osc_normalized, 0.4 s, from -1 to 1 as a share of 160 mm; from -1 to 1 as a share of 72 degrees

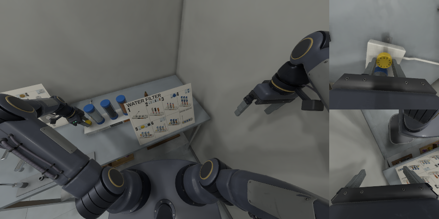R 260 -357 382, 0 0 -100, 0 100 0, 110. L 454 492 69, 7 -16 -98, 88 47 -1, 44. Base. Camera 45 -4 720, 59 -4 -80, -7 -100 0

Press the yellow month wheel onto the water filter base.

[0.000, 0.000, 0.000, 0.000, 0.000, 0.000, -1.00, 0.001, 0.002, -0.035, -0.003, -0.001, -0.114, 0.47, 0.000, 0.000, 0.000]
